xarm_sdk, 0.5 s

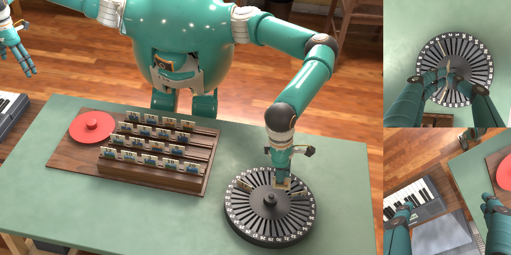R 272 -522 192, 0 0 -100, 48 88 0, 126, tips 0 -75 146, 12 74 147, -12 74 147. L 587 370 133, -4 17 -98, 99 -12 -6, 0, tips 0 7 145, 12 -6 146, -12 -6 146. Base. Camera 1322 217 1039, -70 -9 -71, -14 99 0
right.set_servo_cartesian([272.4, -522.2, 192.2, -179.9, 0.0, 151.3])
right.set_gripper_position(850)
right.move_thumb(0.0, -74.9, 145.6)
right.move_index(11.5, 73.7, 146.7)
right.move_middle(-11.5, 73.7, 146.7)
left.set_servo_cartesian([587.1, 369.9, 132.7, -176.6, -9.7, 82.5])
left.set_gripper_position(0)
left.move_thumb(0.0, 6.9, 144.6)
left.move_index(11.5, -6.5, 146.2)
left.move_middle(-11.5, -6.4, 146.3)
base.move(0.0, 0.0, 0.0)

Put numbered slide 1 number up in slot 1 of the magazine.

right.set_servo_cartesian([272.5, -522.3, 192.1, -179.8, 0.0, 151.3])
right.move_index(11.5, 73.6, 146.8)
right.move_middle(-11.5, 73.6, 146.8)
left.set_servo_cartesian([613.3, 430.9, 115.3, -176.4, -12.9, 81.8])
left.move_thumb(0.0, -23.7, 122.8)
left.move_index(11.5, 17.1, 132.2)
left.move_middle(-11.5, 18.7, 131.0)
base.move(-0.1, 0.2, 0.0)
